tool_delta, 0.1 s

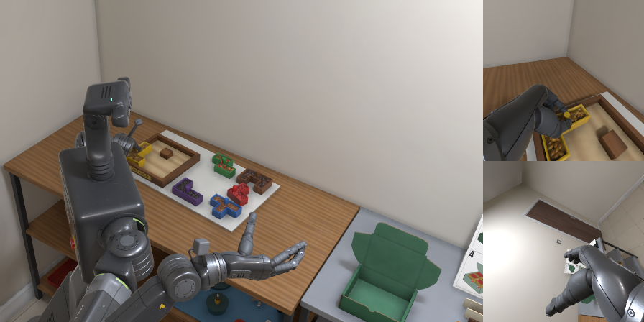R 135 839 866, 51 -16 85, 86 20 -47, 96, tips 15 -12 123, 21 106 124, 4 106 125, -13 107 122, -28 104 102. L -314 1402 1888, 47 74 48, 73 -1 -69, 4, tips 16 -33 124, 16 -58 125, 7 -45 63, -10 -43 56, -22 -42 51. Base. Camera 1474, 5 61 79, 100 -7 0

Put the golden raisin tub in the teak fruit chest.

R500500500 L496499502500500500496t501487496i502512496m500500500r500501501l501500500 B500500500
